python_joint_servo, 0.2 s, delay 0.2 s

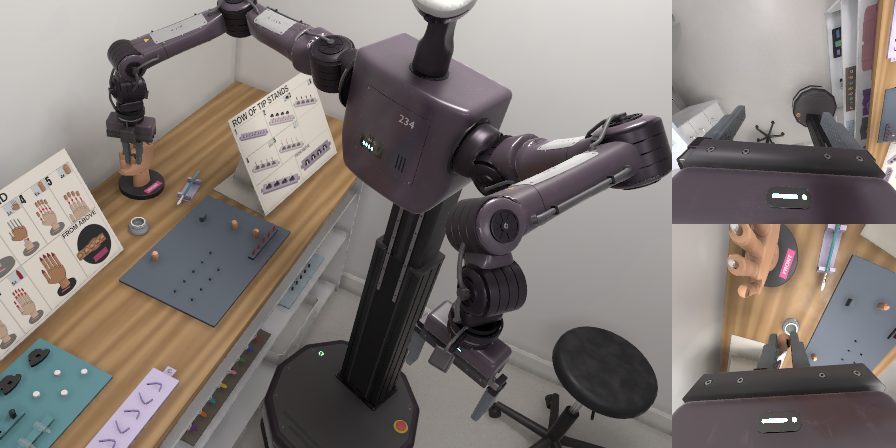R joints 71 91 -90 79 -71 4 36, 349 -610 1038, 0 0 -100, -68 73 0, 17. L joints -21 137 18 92 -77 43 114, 472 411 1325, 0 0 -100, 0 -100 0, 110. Torso joints 919. Base. Camera 1032 569 2064, -60 -44 -66, -69 71 15
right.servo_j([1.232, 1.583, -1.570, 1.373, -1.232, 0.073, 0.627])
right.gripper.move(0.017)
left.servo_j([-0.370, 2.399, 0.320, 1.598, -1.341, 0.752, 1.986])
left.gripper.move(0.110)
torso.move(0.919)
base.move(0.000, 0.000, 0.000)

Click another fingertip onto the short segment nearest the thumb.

right.servo_j([1.276, 1.614, -1.475, 1.132, -1.396, 0.095, 0.776])
right.gripper.move(0.000)
left.servo_j([-0.372, 2.400, 0.320, 1.596, -1.340, 0.753, 1.985])
